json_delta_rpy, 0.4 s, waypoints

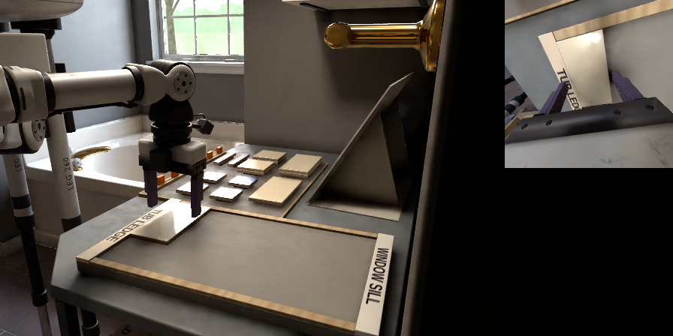R 562 119 57, -5 0 -100, 97 22 -5, 83. Base. Camera 1070 -339 339, -56 77 -30, 81 58 0

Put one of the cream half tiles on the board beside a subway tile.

{"arm": {"position": {"x": -16.4, "y": 82.9, "z": 21.1}, "rotation": {"roll": -0.1, "pitch": -0.3, "yaw": -0.4}, "grip": 0.78}, "base": {"forward": -0.5, "left": 0.0, "turn_left": 0.0}}
